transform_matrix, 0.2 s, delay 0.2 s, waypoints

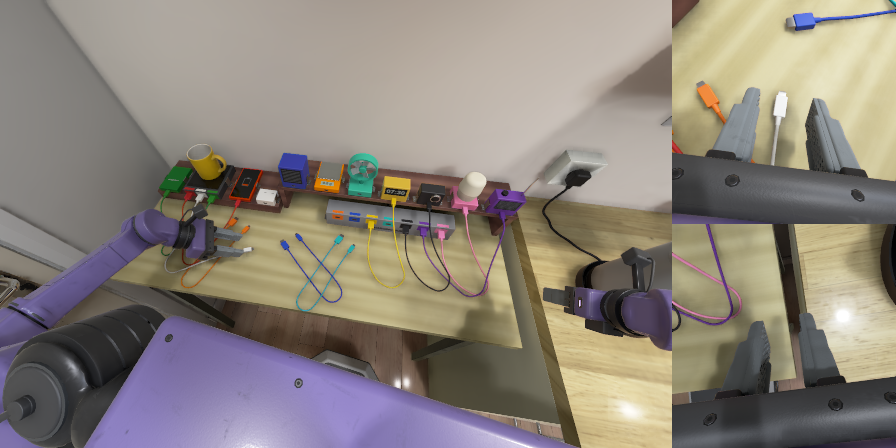R 401 -389 147, 44 6 -90, 12 -99 0, 28. L 364 381 46, 37 -61 -70, -86 -51 0, 42. Base. Head 16 57. Camera 117 19 679, 52 15 -84, 28 -96 0
right matrix: 0.892 0.123 0.436 0.401 0.110 -0.992 0.056 -0.389 0.439 -0.002 -0.898 0.147; gripper: 0.028
left matrix: 0.358 -0.858 0.368 0.364 -0.601 -0.514 -0.612 0.381 0.714 -0.002 -0.700 0.046; gripper: 0.042
base: 0.000 0.000 0.000
head: 0.280 0.999

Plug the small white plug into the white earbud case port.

right matrix: 0.892 0.114 0.437 0.401 0.105 -0.993 0.045 -0.388 0.439 0.006 -0.898 0.147
left matrix: 0.363 -0.852 0.376 0.370 -0.592 -0.523 -0.614 0.372 0.720 0.000 -0.694 0.029; gripper: 0.041
base: 0.000 0.000 -0.001
